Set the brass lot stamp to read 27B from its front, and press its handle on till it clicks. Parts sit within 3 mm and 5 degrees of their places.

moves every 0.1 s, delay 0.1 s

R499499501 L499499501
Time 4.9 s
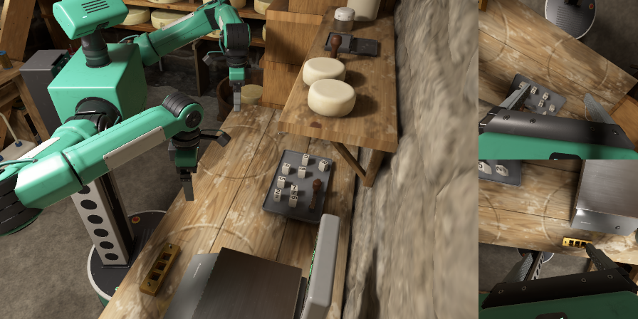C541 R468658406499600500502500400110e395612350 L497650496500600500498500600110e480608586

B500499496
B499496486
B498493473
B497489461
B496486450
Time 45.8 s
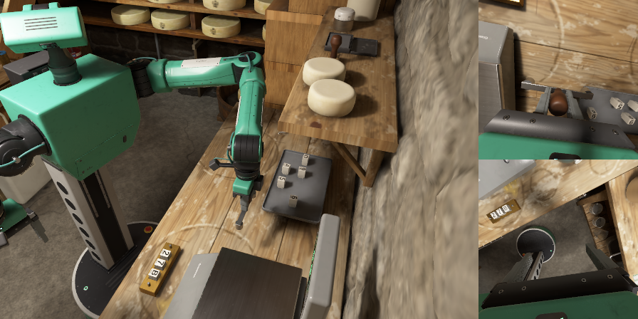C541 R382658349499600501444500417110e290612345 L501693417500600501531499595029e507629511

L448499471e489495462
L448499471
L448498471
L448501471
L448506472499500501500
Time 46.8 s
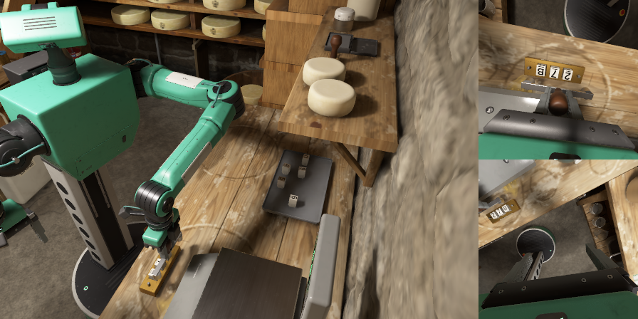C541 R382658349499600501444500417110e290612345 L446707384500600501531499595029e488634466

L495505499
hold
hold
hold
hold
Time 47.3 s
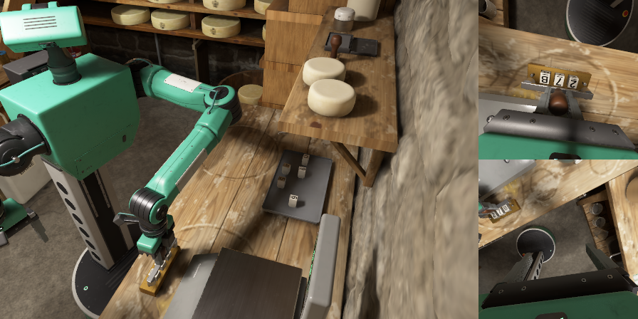C541 R382658349499600501444500417110e290612344 L445709384500600500531500595029e487635465

hold
hold
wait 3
L499499502
L497500502
L495501503
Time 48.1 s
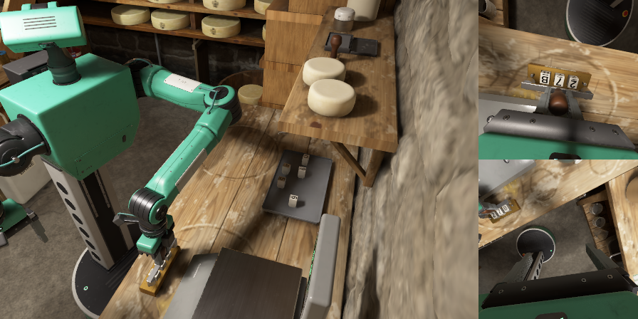C541 R382658349499600501444500417110e290612344 L444709384500600500531500595029e487635464

L495501503
L495501503
L495502503
L496503502
L498504502
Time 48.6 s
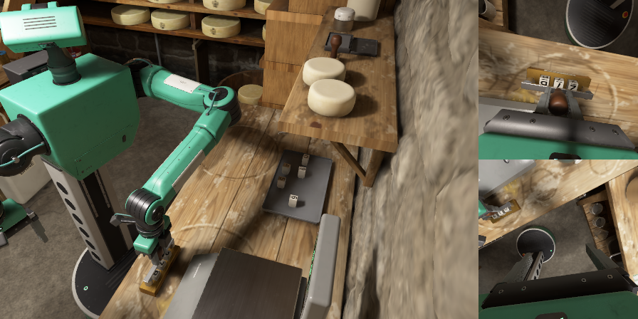C541 R382658349499600501444500417110e290612344 L442711384500600500531500595029e486636464

L499504501
L500504501
L500504501
L500504502
L499504502
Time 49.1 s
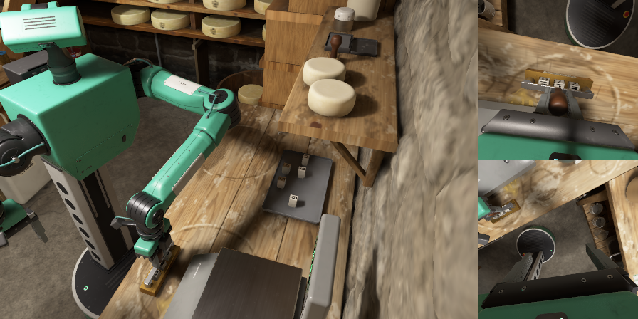C541 R382658349499600501444500417110e290612344 L442714384500600500531500595029e486638463

L500505502
L501506501
L500499501
hold
hold
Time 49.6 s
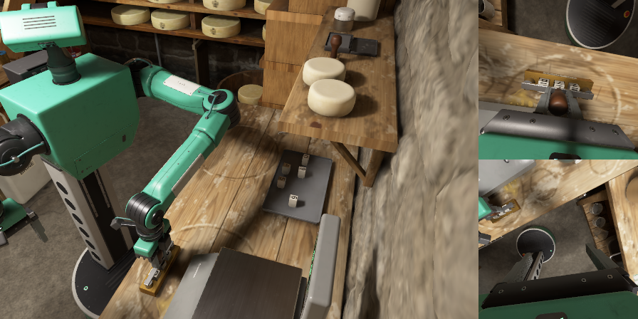C541 R382658349499600501444500417110e290612344 L442714384500600500531500595029e486638463

hold
hold
hold
L501503502
L501506502
L501510502
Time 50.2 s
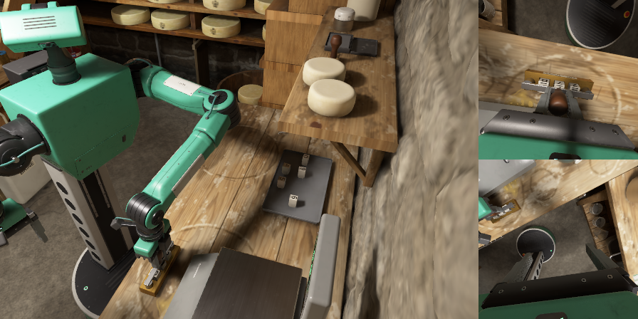C541 R382658349499600501444500417110e290612344 L442714384500600500531500595029e486638463

L501513502
L501514502
L501514502
hold
L501511502
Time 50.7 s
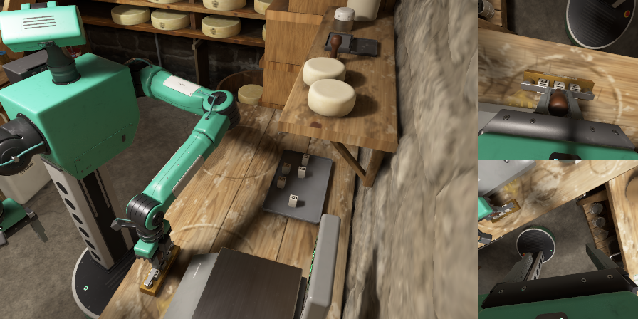C541 R382658349499600501444500417110e290611344 L441715384500600500531500595029e486639463

L501506502
L501501502
L501497502
L501494501
L501493501
hold
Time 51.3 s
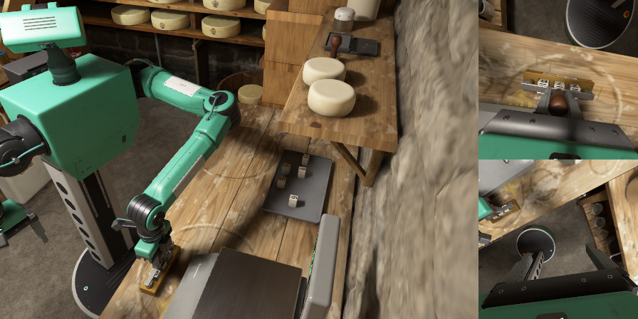C541 R382658349499600501444500417110e290612345 L442715384500600501531500595029e486639463

hold
L498494502
hold
hold
hold
L500497501
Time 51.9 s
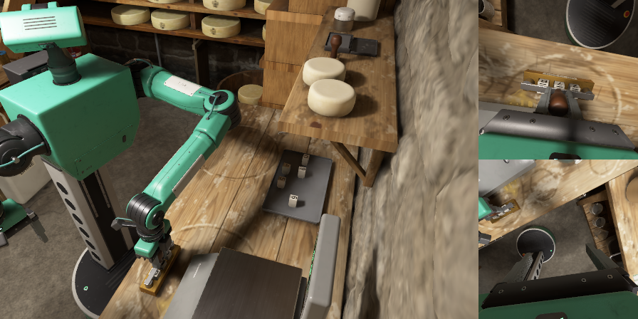C541 R382658349499600501444500417110e290612345 L442715384500600500531500595029e486638464

L500498502500499499513
L499498502
L499499502500500500500
hold
L500499501500500500540
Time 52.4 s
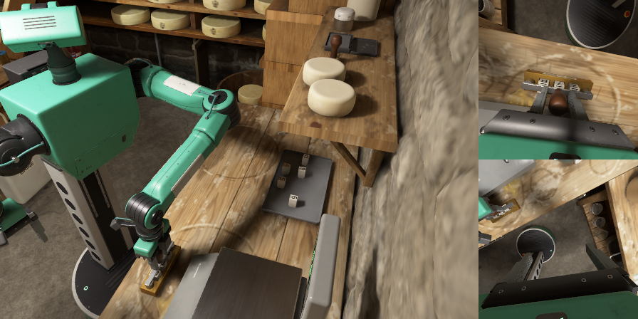C541 R382658349499600501444500417110e290612344 L442714384500600500530500595042e486638463

L500493502500500500540
L499484502500500500540
L499470502500500500528
L498459504
L492453511
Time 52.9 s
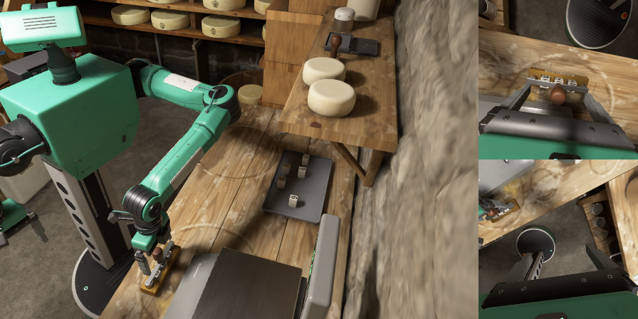C541 R382658349499600501444500417110e290612344 L441702385500600500531500595110e486631465

L486454518
L484458521
L486465518
L492479511
L497493504
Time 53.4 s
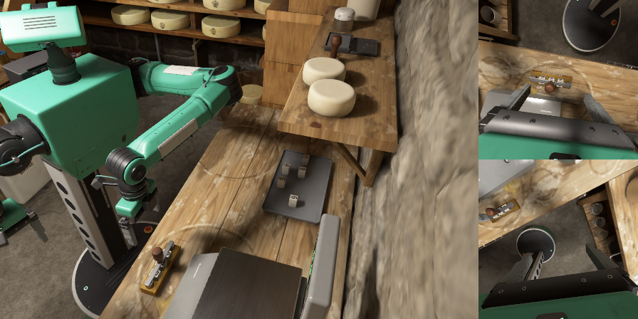C541 R382658349499600501444500417110e290612344 L435683393501600500531500595110e487620469

L500499501
hold
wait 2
L499499502
hold
L500499502
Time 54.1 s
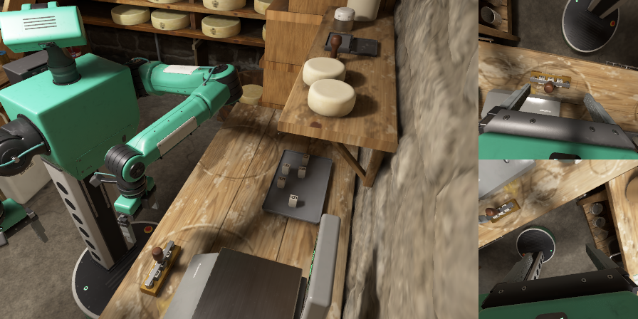C541 R382658349499600501444500417110e290612344 L435683393500600500531499595110e487620469

L500499503
hold
hold
hold
hold
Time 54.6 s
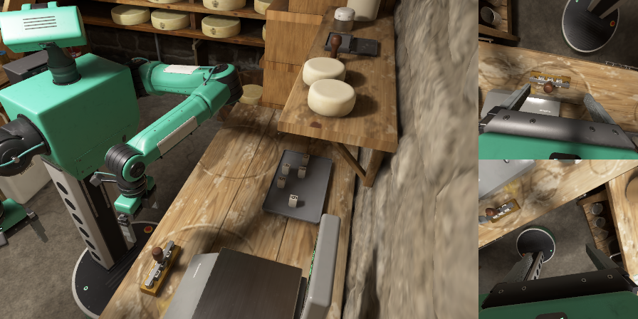C541 R382658349499600501444500417110e290612344 L435683394500600500531500595110e487620470

hold
hold
hold
hold
hold
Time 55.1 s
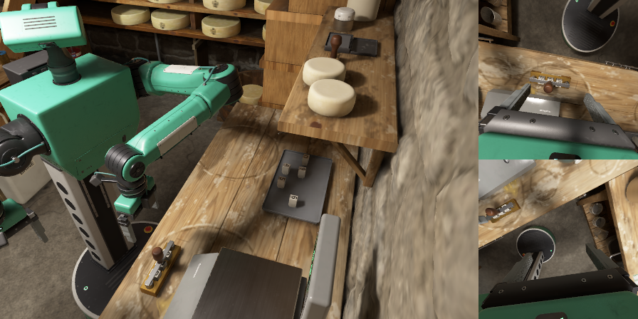C541 R382658349499600501444500417110e290612344 L435683394500600500531499595110e487620470

done
